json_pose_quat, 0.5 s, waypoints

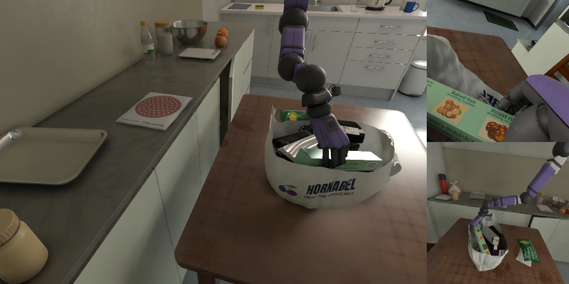R 497 174 -8, -14 6 -99, 77 64 -7, 42, tips 17 19 122, 21 77 123, 4 77 122, -13 76 119, -28 75 107. Base. Camera 1101 11 455, -76 -24 -61, -29 96 -2
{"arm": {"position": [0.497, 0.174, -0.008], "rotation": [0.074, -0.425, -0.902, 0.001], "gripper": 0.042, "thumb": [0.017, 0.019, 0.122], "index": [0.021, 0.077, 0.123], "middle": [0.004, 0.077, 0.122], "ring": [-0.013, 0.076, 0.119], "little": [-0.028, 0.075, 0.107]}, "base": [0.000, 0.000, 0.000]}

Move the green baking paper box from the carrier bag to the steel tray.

{"arm": {"position": [0.568, 0.089, 0.152], "rotation": [0.018, -0.531, -0.841, -0.105], "gripper": 0.028, "thumb": [0.016, 0.048, 0.113], "index": [0.021, 0.060, 0.121], "middle": [0.004, 0.069, 0.121], "ring": [-0.012, 0.073, 0.119], "little": [-0.027, 0.075, 0.107]}}
